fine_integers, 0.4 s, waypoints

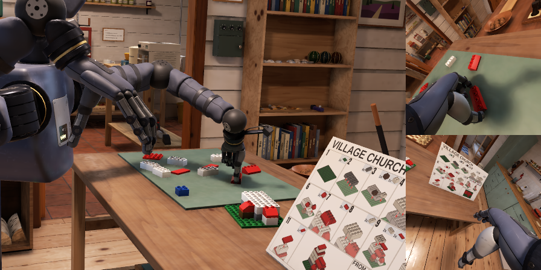R 330 -500 1109, 0 0 -100, 100 0 0, 96, tips 15 -12 123, 21 106 124, 4 106 125, -13 107 122, -28 104 102. L 578 388 827, 0 0 -100, -8 -100 0, 39, tips 15 -10 125, 15 -85 126, 6 -44 74, -10 -40 66, -22 -39 59. Base. Camera 485 -1348 1295, -1 98 -19, 100 2 5
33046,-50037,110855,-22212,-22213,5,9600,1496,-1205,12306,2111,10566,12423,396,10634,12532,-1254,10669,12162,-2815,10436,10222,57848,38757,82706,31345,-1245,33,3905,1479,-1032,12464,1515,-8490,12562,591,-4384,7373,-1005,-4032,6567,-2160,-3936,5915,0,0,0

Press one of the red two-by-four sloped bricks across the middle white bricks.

33051,-50055,110846,-22213,-22215,4,9600,1492,-1200,12307,2113,10562,12425,393,10631,12533,-1256,10666,12164,-2816,10434,10224,57918,38398,85407,31319,-1789,37,2235,1691,-4007,11856,1734,-5616,12065,592,-4389,6901,-1003,-4033,6108,-2051,-4037,5513,-11,-1,0
